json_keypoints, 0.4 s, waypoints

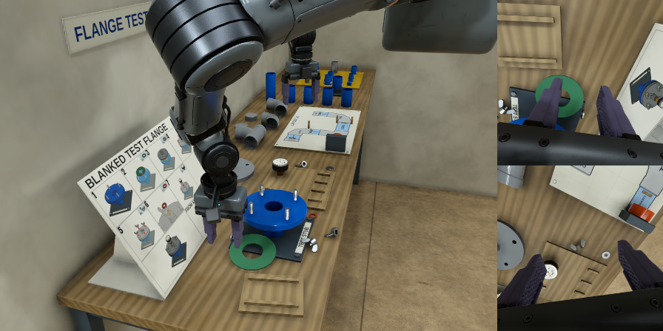R 336 -398 214, 0 0 -100, -81 -59 0, 94. L 352 262 118, 1 -10 -99, 100 6 1, 46. Base. Camera 74 893 636, 29 -84 -45, -95 -32 -3
{"right": {"points": [336.0, -398.4, 334.0, 382.2, -364.8, 214.0, 289.7, -431.5, 213.9]}, "left": {"points": [350.1, 274.0, 237.5, 384.8, 263.8, 118.4, 318.5, 259.8, 117.9]}, "base": [0.0, 0.0, 0.000]}

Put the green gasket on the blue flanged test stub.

{"right": {"points": [335.7, -398.7, 334.0, 381.8, -365.0, 214.1, 289.3, -431.7, 214.0]}, "left": {"points": [357.6, 201.9, 180.3, 392.8, 190.8, 61.4, 328.8, 173.5, 62.5]}, "base": [0.1, 0.2, 0.000]}
